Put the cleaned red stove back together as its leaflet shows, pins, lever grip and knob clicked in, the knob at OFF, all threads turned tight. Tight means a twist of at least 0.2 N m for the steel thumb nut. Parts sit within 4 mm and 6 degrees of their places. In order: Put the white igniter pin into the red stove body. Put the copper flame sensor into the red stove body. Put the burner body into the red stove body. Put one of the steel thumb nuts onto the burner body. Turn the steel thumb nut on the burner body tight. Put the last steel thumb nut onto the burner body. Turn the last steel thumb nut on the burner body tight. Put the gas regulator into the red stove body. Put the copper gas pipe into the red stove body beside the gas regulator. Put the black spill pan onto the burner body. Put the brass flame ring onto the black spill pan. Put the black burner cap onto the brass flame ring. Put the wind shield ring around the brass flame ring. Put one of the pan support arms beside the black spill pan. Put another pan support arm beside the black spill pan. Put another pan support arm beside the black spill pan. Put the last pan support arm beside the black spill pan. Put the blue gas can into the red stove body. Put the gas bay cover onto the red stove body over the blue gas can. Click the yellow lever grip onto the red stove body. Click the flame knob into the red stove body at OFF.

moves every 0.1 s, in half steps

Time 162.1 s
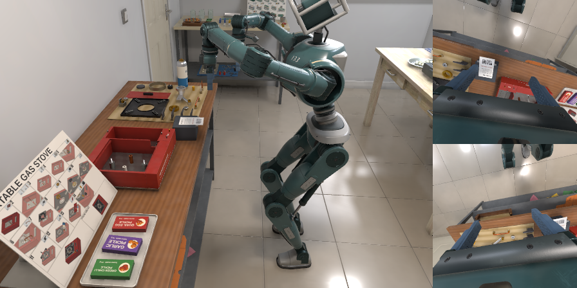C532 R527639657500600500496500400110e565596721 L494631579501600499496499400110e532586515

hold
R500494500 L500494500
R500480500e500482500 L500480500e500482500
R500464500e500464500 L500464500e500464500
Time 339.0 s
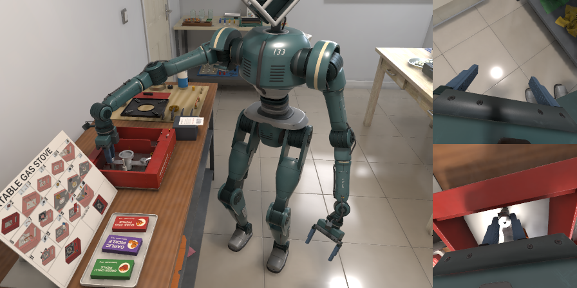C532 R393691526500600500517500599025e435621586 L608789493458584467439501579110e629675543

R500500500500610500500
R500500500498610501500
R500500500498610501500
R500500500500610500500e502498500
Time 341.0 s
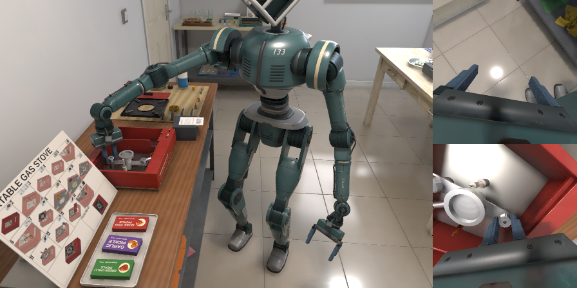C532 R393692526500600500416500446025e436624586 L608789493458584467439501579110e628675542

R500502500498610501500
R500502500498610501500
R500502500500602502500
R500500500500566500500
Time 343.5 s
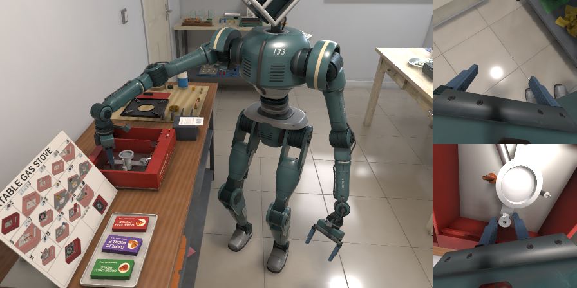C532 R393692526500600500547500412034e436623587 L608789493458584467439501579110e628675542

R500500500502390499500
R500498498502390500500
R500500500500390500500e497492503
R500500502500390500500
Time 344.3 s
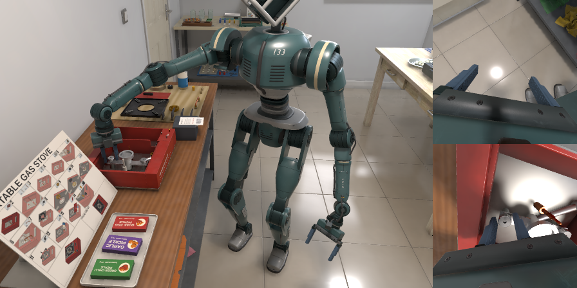C532 R393692526500600500591500540034e436622586 L608789493458584467439501579110e629675543

R500500500500390500500
R500500500500390500500e498494501
R500500500500390500500
R498500500500390500500
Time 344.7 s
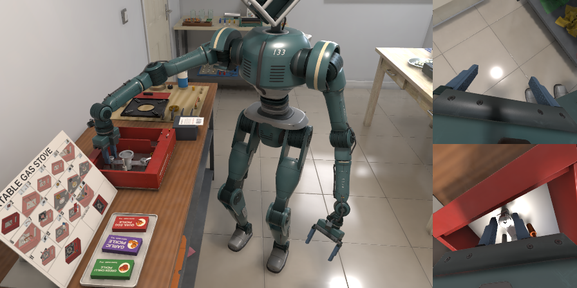C532 R393692526500600500535500594034e435621586 L608789493458584467439501579110e629675543

R500500500502398500500
R500500500502436500500
R500500500500474500500
hold
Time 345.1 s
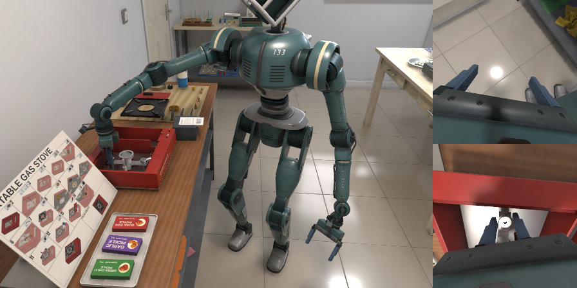C532 R393692526500600500477500597034e435621586 L608789493458584467439501579110e629675543

hold
R500500500500502500466
hold
R500500500500500500500
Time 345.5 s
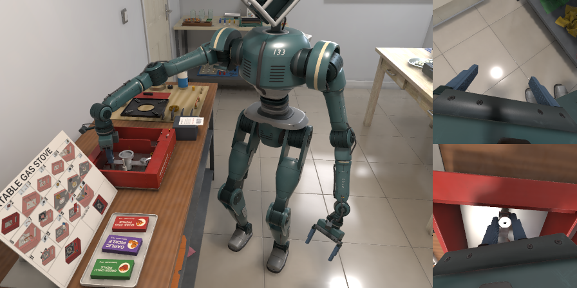C532 R393692526500600500477500597025e435621586 L608789493458584467439501579110e629675543

hold
R500500500500508500500
R500500500500544500500
R500500500500584500500e500496498
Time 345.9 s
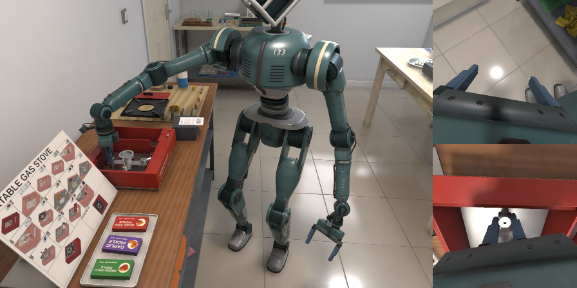C532 R393692526500600500489500599025e435622586 L608789493458584467439501579110e629675543

R500500500498604501500
R500500498498608501500
R500500498498610500500
R500500498498612500500
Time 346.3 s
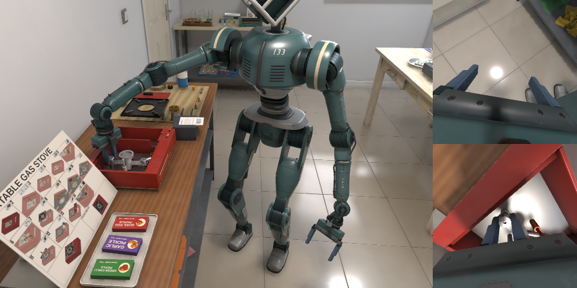C532 R393692526500600500562500579025e435622586 L608789493458584467439501579110e629675543

R500500498498610501500
R500500498498610501500e498500501
R500500498498610501500
R500500498498610501500
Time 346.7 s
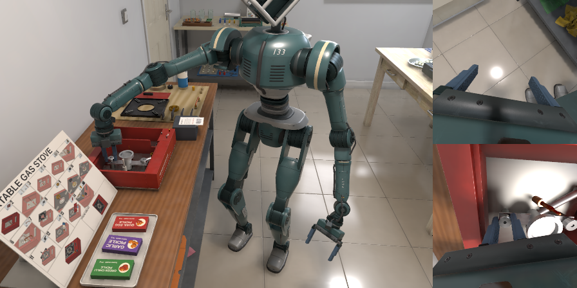C532 R393692526500600500599500511025e436622586 L608789493458584467439501579110e629675543

R500500498498610501500
R499500498500610502500e500498498
R499500498500608502500
R499500498500610502500
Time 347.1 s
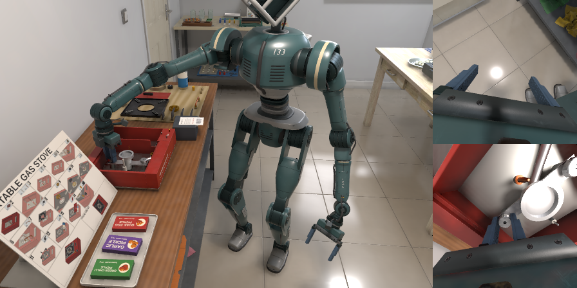C532 R393692526500600500577500437025e436622586 L608789493458584467439501579110e629675543

R499502498500610502500
R498502500500610502500
R498502500500610502500
R498502500500610502500e500498502
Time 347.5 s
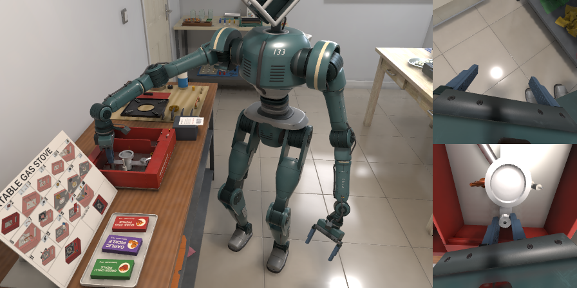C532 R393692526501600500509500400025e436624586 L608789493458584467439501579110e629675543

R498502500500610502500
R498502500500610502500
R498502500500610502500
R498502500500610502500
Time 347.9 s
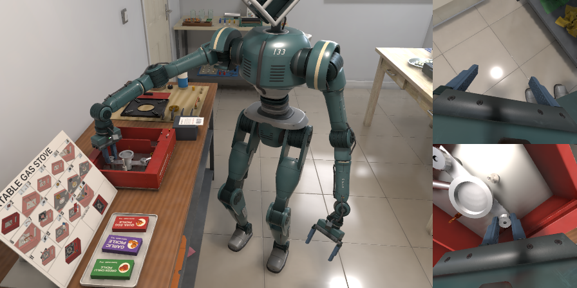C532 R393692526501600500436500424025e436624586 L608789493458584467439501579110e628675543

R498502500500610502500
R498502500500610502500e499498504
R500502500500610502500
R500502500500604502500
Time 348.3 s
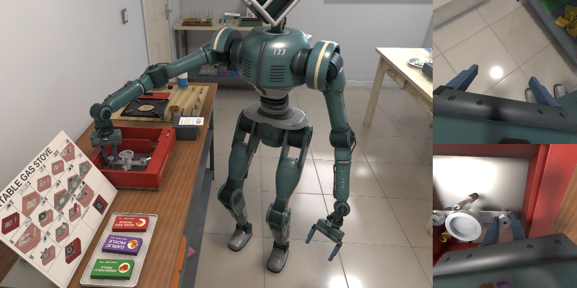C532 R393692526501600500400501493025e436624586 L608789493458584467439501579110e629675543

R500502500500566502500
R500502500500526502500
hold
hold
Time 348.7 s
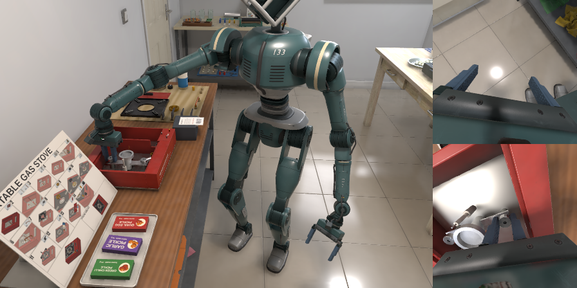C532 R393692526500600500403500522025e436625586 L608789493458584467439501579110e629675543

R500502500500500502510
R500502500500500502509
hold
hold
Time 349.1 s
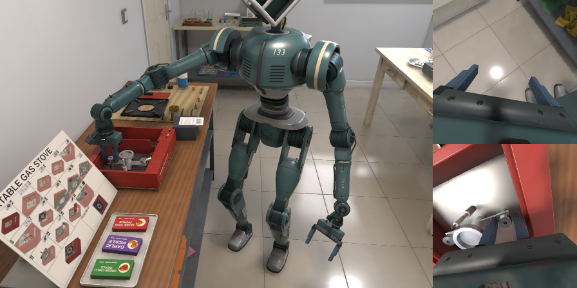C532 R393692526500600500403500522034e436625586 L608789493458584467439501579110e629675543

R498498500500492500500
R500498500500454500500
R500498500500412500500
R500500500502390500500
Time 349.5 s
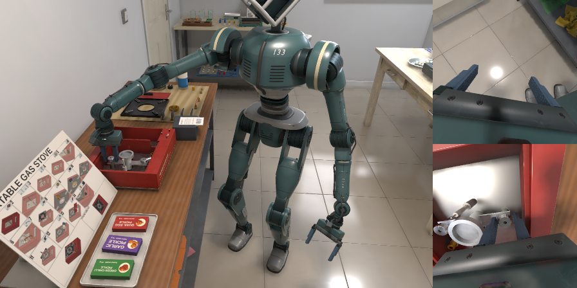C532 R393692526500600500400500491034e436625587 L608789493458584467439501579110e629675543

R500500500502386499500
R500500498500384498500e499490498
R500500500500384500500
R498500501500386500500
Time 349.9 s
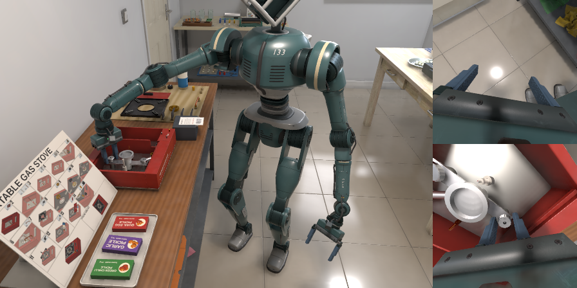C532 R393692526500600500440500420034e436624587 L608789493458584467439501579110e629675543

R500500500502386500500
R500500498502384500500
R500500500500384500500
R500500502500384498500
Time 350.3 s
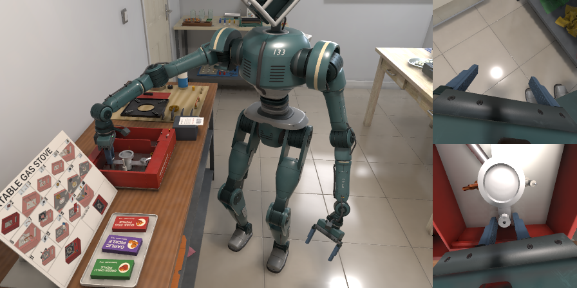C532 R393692526500600500518500402034e436624587 L608789493458584467439501579110e629675543

R500500500502384499500e501492496
R500500498502386500500
R500500500500386500500
R500502502500386500500
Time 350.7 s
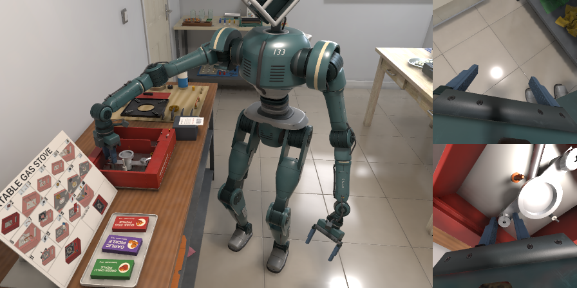C532 R393692526500600500585500447034e436623586 L608789493458584467439501579110e629675543

R500500500500384500500
R500500500502384500500e499492498
R500500500502384500500
R500500500502386499500
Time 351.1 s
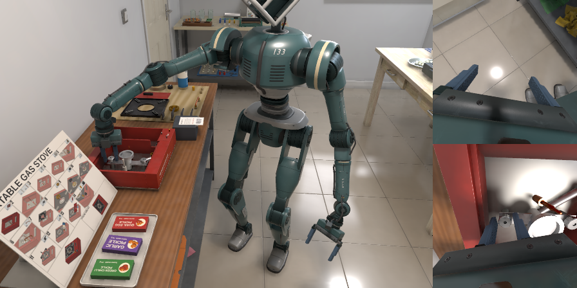C532 R393692526500600500596500528034e435622586 L608789493458584467439501579110e628675542

R500500500500386498500
R500500498500384500500
R500500500500384500500
R500500500500384500500
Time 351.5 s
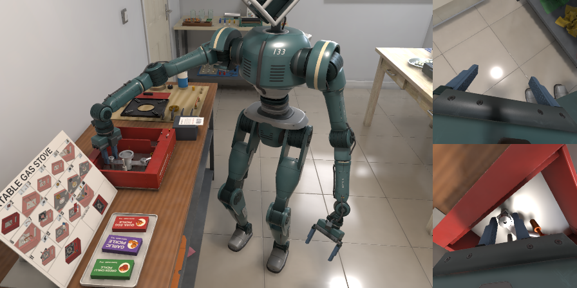C532 R393692526500600500544500590034e436622586 L608789493458584467439501579110e628675542

R500500500500386500500e497492503
R500500500502386500500
R500498500502392500500
R500500500500430500500
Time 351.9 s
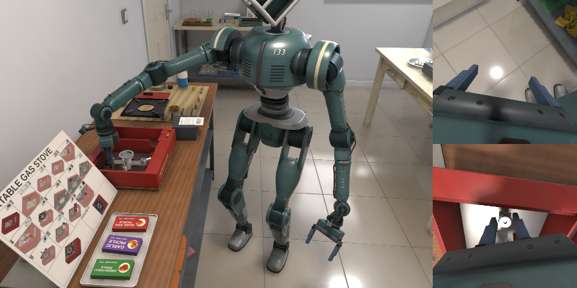C532 R393692526500600500465500594034e435621586 L608789493458584467439501579110e629675543

hold
hold
hold
R500500500500500500466
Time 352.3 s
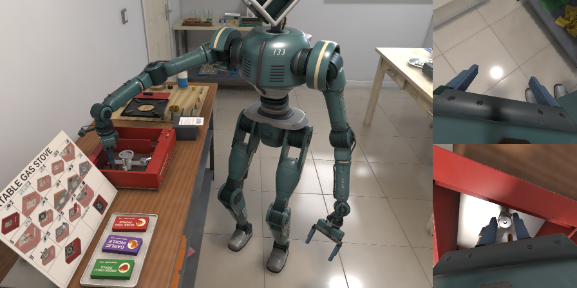C532 R393692526500600500454500589034e435621586 L608789493458584467439501579110e629675543

hold
hold
hold
R500500500500524500500
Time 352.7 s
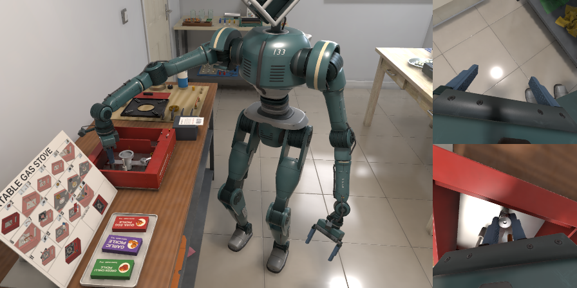C532 R393692526500600500455500589025e435621586 L608789493458584467439501579110e629675543

R500500500500566500500
R500500500500598500500
R500502500500608500500
R500502500500610500500e502496500
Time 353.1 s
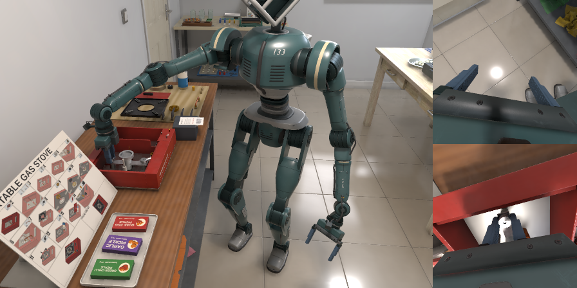C532 R393692526500600500522500597025e436622586 L608789493458584467439501579110e629675543

R500502498498610500500
R500502498498610501500
R500502498500610502500
R500502498498610501500
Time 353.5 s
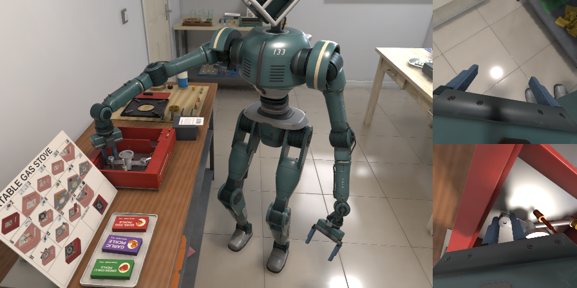C532 R393692526500600500585500552025e436622586 L608789493458584467439501579110e629675543

R500502498498610501500
R500502498498610501500e498498501
R500502498500610502500
R500502498500610502500
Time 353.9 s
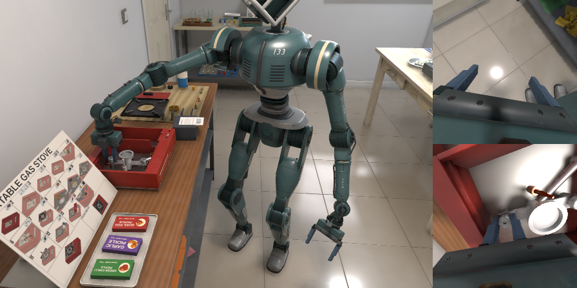C532 R393692526500600500597500476025e436622586 L608789493458584467439501579110e628675543

R499502498498610501500
R499502498498608501500
R499502498500608502500
R499502498500610500500e502498499
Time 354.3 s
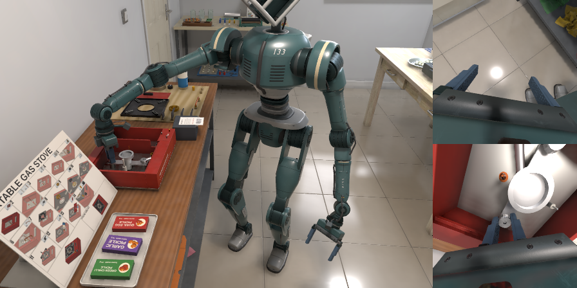C532 R393692526500600500551500414025e436623586 L608789493458584467439501579110e628675543

R499502498500610502500
R498502500500610502500
R498502500500610502500
R498502500498610501500
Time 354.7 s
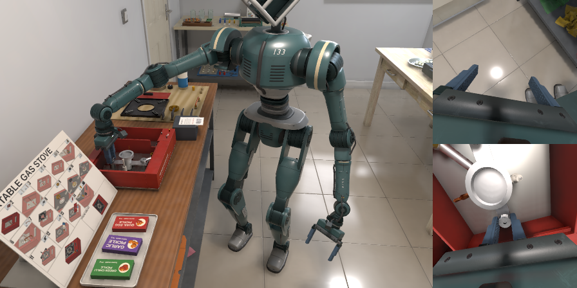C532 R393692526500600500474500403025e436624586 L608789493458584467439501579110e629675543

R498502500498610501500
R498502500498610501500e498498501
R498502500498610501500
R498502500498610501500
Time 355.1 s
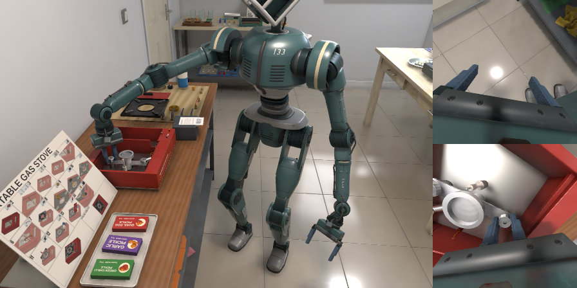C532 R393692526500600500413500450025e436624586 L608789493458584467439501579110e628675543

R498502500500612502500
R500502500500588502500
R500502500500548500500
hold
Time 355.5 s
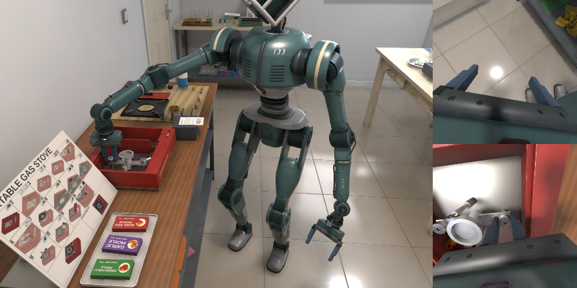C532 R393692526500600500400500498024e437625586 L608789493458584467439501579110e628675543

hold
R500500500500506500500
R500500500500514500500
R500500500500518500500
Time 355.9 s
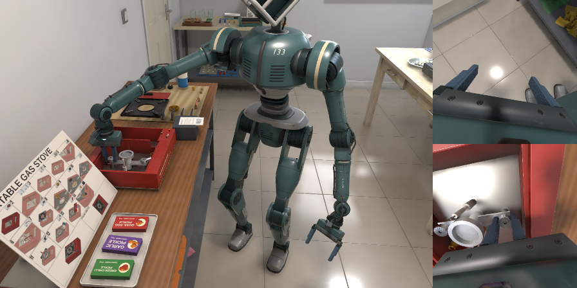C532 R393692526500600500400500504024e437625586 L608789493458584467439501579110e628675543

R500500500500516502500
R500500500500512502500
R500500500500506500500
hold
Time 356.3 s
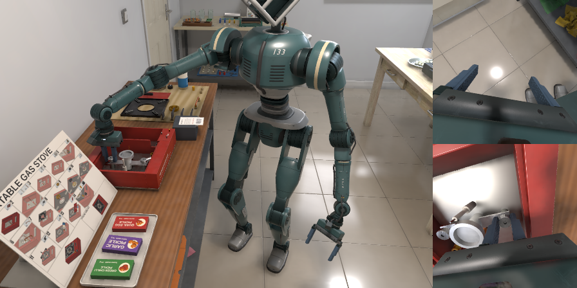C532 R393692526500600500400500509024e437625586 L608789493458584467439501579110e628675543

hold
R500500500500510500500
R500500500500516500500
R500500500500520500500
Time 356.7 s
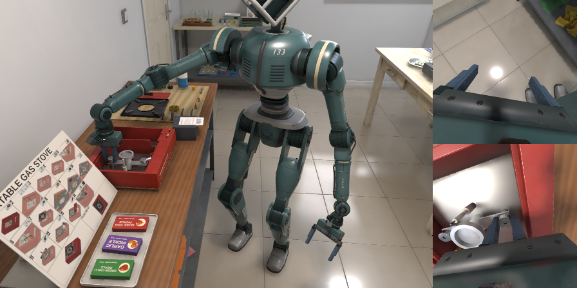C532 R393692526500600500401500515024e437625586 L608789493458584467439501579110e628675543

R500500500500520500500
hold
hold
hold
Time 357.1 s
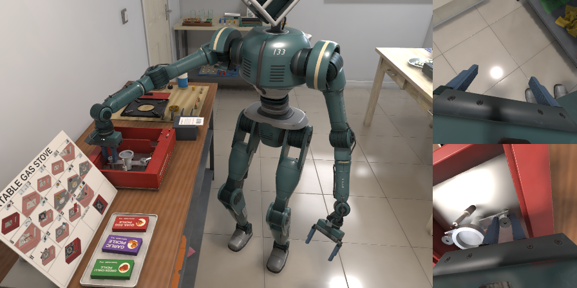C532 R393692526500600500402500521025e437625586 L608789493458584467439501579110e628675543

R500500500500504500510
R500500500500504502509
hold
R500500500500500500500
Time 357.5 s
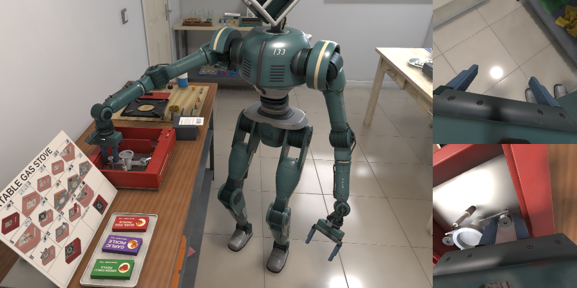C532 R393692526499600500403499522034e437625586 L608789493458584467439501579110e628675543

hold
R500500500
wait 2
R500500500500500500467
hold
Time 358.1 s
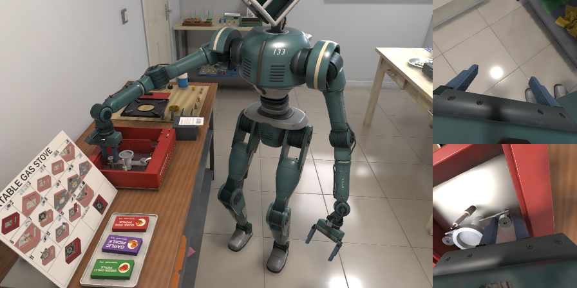C532 R393692526500600500402500522032e437625586 L608789493458584467439501579110e628675543

hold
hold
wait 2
R500500500500504500500
R500500500500512500500
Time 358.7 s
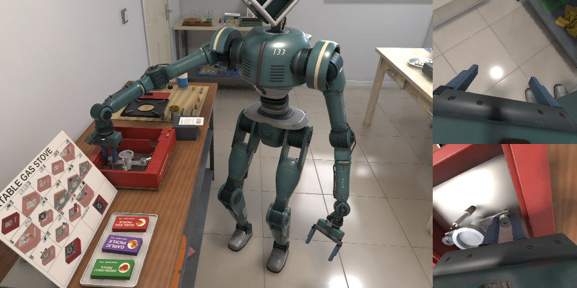C532 R393692526500600500403500523025e437625586 L608789493458584467439501579110e628675543

R500500500500520500500
R500500500500522500500
R500500500500518500500
hold
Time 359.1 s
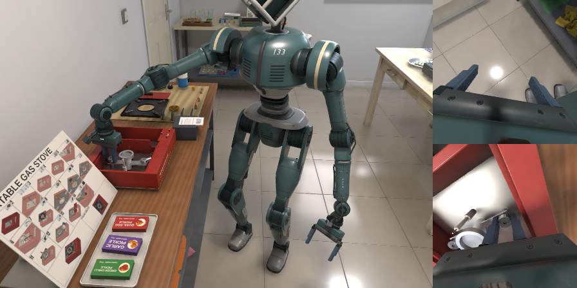C532 R393692526500600500406500534025e437625586 L608789493458584467439501579110e628675543

hold
hold
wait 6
R500500500500502502510
R500500500500502502509
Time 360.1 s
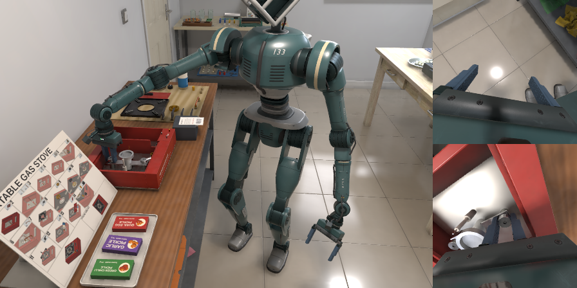C532 R393692526500600500406500535026e437626586 L608789493458584467439501579110e628675543

hold
hold
hold
hold
R500484500e493488502
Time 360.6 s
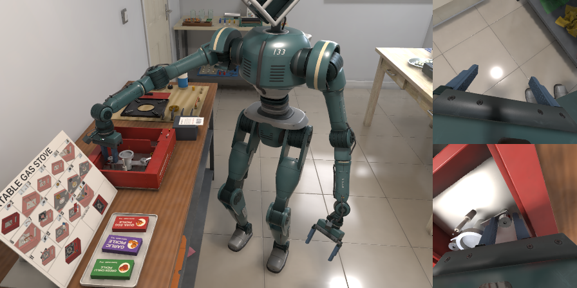C532 R393692526500600500407500535034e437626586 L608789493458584467439501579110e628675543

R499466504500498500500e489480512
R497450522500492500500
R494448544500484498500
R489456573500474498500
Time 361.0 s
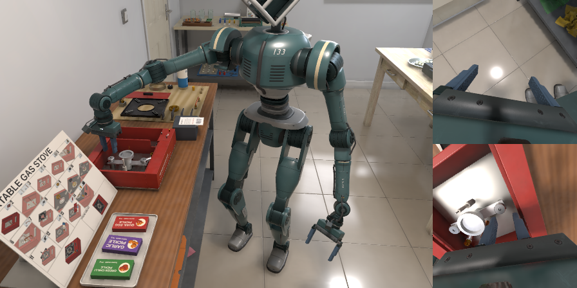C532 R392682532500600500404500528034e434621593 L608789493458584467439501579110e628675542

R486468593500464500524
R483478603500460500500
R483478603500460498500
R483480603500462498500
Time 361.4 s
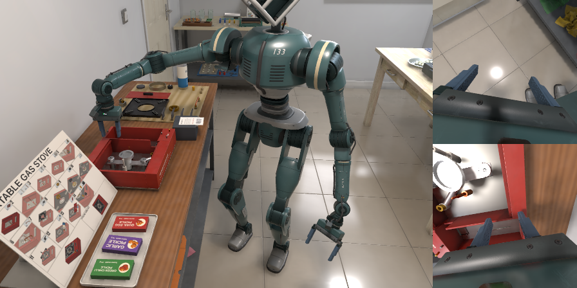C532 R388677553500600500400500500058e431618614 L608789493458584467439501579110e628675542

R483480603500462498500
R483480605500462500500
R485480603500462500500
R485480603502460499500
